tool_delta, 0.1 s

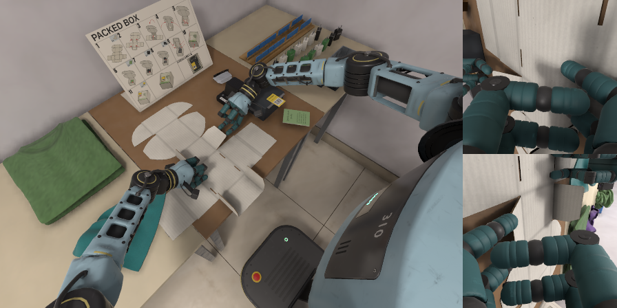R -48 590 457, -62 48 -61, -34 -87 -35, 0, tips 20 -28 130, 19 -21 85, -19 -21 85, -19 -25 132. L -107 622 312, 56 62 55, -43 79 -45, 0, tips 19 27 129, 19 21 84, -19 21 84, -19 23 131. Base. Camera 654, -2 86 51, 100 2 0

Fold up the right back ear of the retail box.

R499473503514500500501t500500500i500500500m500500500r500500500 L501507505501499501512t500522502i500500500m500500500r500500500
